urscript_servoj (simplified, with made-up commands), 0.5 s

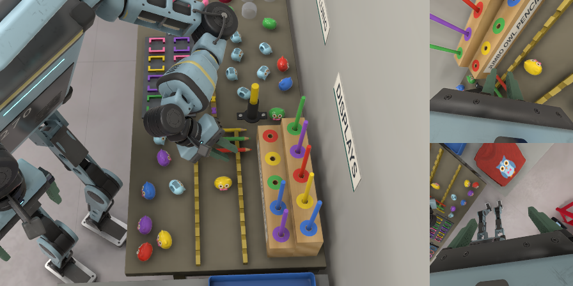R joints 132 49 -67 117 -61 115 -103, 370 -224 397, 0 0 -100, 0 -100 0, 110. L joints 81 41 -81 126 -160 112 40, 474 233 89, 57 41 -71, -32 -69 -66, 22. Torso joints 425. Camera 810 -339 1206, -29 44 -85, 83 56 0
right: servoj([2.3025, 0.8480, -1.1670, 2.0407, -1.0662, 2.0105, -1.7909])
right: rq_move(0)
left: servoj([1.4174, 0.7140, -1.4180, 2.1965, -2.8012, 1.9513, 0.6977])
left: rq_move(205)
set_torso([0.425])

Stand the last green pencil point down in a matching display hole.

right: servoj([2.2969, 0.8494, -1.1700, 2.0431, -1.0700, 2.0077, -1.7925])
left: servoj([1.3965, 0.9003, -1.5703, 2.3951, -2.8624, 1.9279, 1.7454])
set_torso([0.426])
